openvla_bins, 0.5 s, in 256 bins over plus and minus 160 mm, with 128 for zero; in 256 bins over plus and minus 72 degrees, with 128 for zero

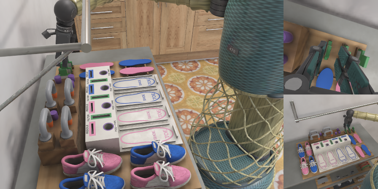R -360 -153 1151, -24 79 57, -16 -61 78, 30. Base. Camera 721, 0 -78 -63

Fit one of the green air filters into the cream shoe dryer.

130 154 145 128 128 128 67 128 128 128
